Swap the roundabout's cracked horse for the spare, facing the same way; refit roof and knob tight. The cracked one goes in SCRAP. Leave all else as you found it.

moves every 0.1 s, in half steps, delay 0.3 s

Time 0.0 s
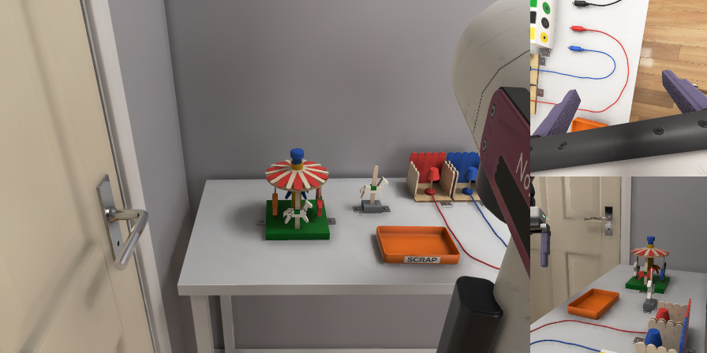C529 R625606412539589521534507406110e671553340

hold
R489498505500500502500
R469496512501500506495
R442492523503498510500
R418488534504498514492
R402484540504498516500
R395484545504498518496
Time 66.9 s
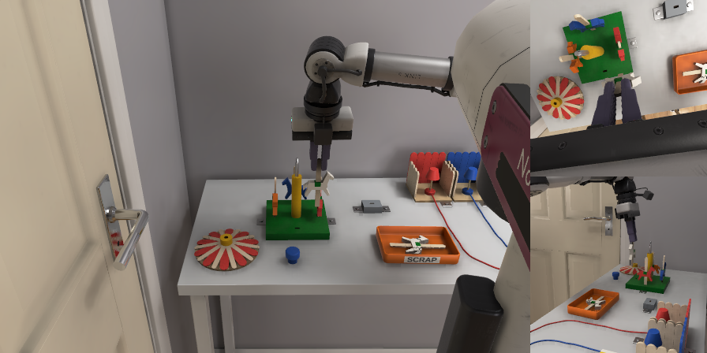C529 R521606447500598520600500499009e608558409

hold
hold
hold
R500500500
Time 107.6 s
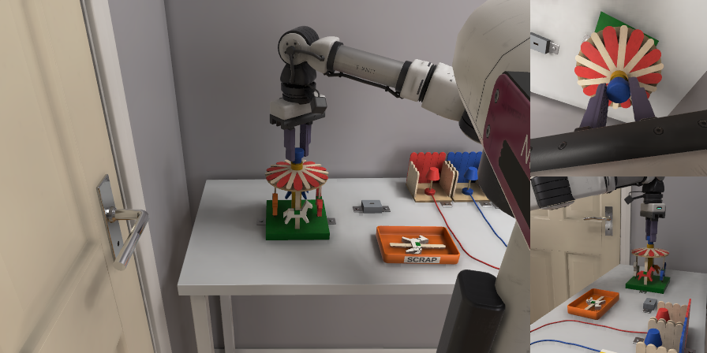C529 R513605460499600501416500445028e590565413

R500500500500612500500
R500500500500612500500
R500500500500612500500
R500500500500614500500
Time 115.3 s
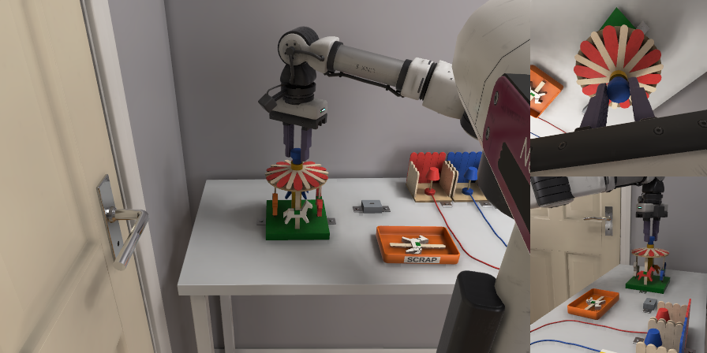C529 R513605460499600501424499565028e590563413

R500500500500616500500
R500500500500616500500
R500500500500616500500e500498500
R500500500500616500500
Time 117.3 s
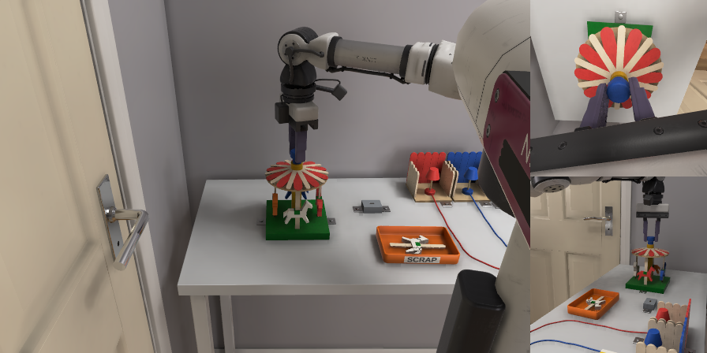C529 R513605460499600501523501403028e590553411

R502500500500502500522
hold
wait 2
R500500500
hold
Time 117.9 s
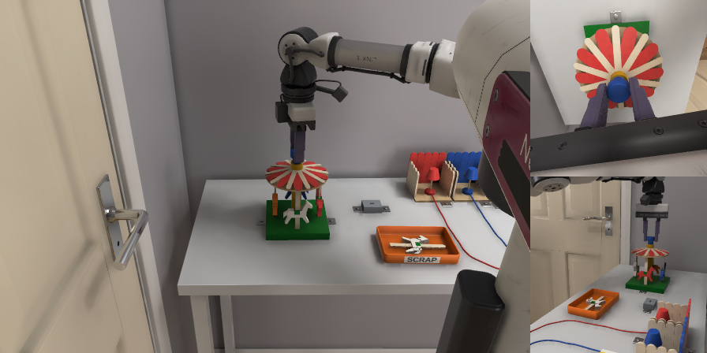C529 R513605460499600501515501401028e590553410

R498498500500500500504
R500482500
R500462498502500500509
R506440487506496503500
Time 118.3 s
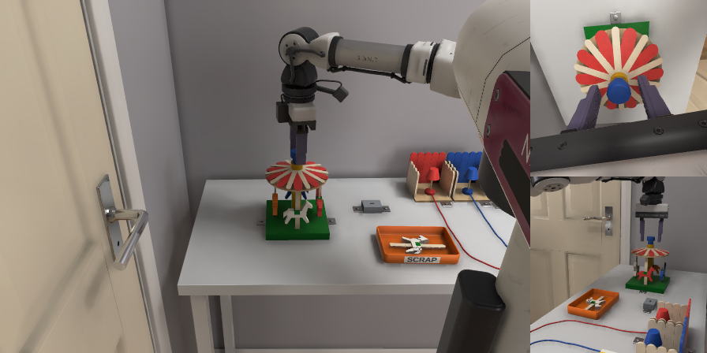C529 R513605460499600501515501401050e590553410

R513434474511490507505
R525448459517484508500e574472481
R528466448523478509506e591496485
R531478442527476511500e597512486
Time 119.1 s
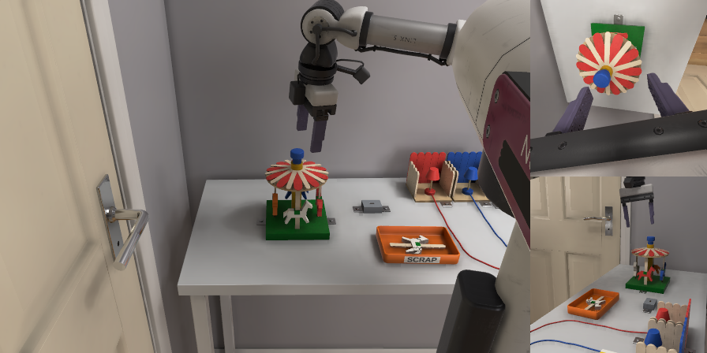C529 R519590449491598517528519406074e607547406

R513490474510490503500
R506496487504494502500
R503500496502498500503
hold
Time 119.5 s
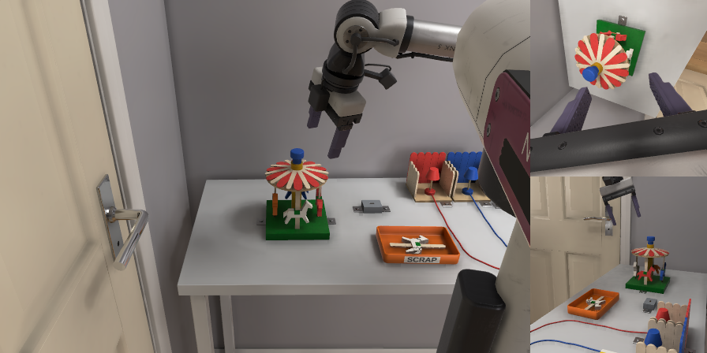C529 R524586440483593531538535414078e621548401

hold
hold
hold
hold
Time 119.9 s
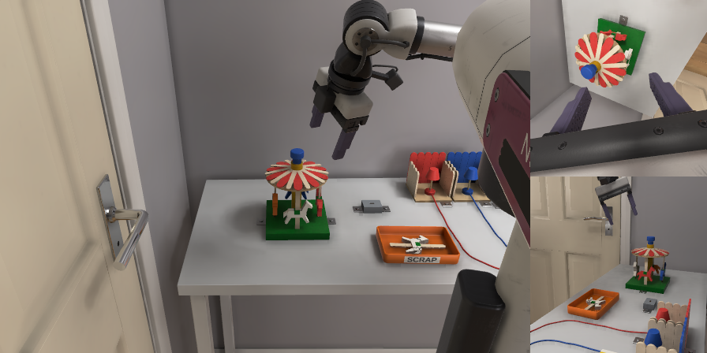C529 R525586438482593533540538416081e623548400

hold
hold
hold
hold
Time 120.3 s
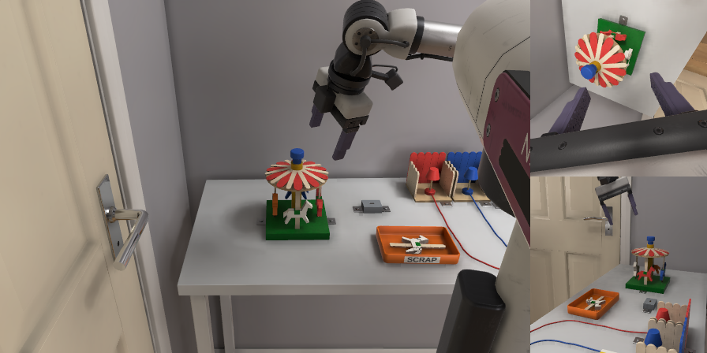C529 R525586438482593533540538416081e623548400

hold
hold
hold
hold
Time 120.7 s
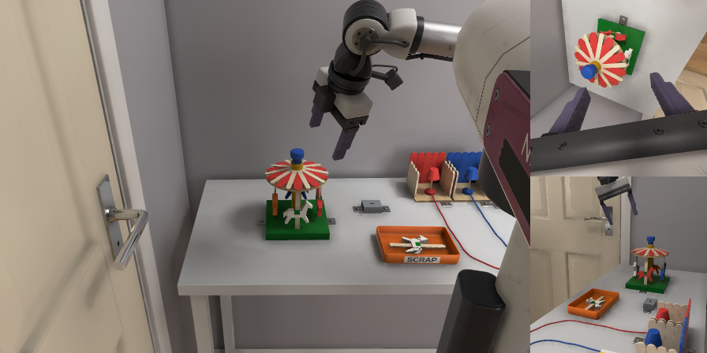C529 R525586438482593533540538416081e623548400

done
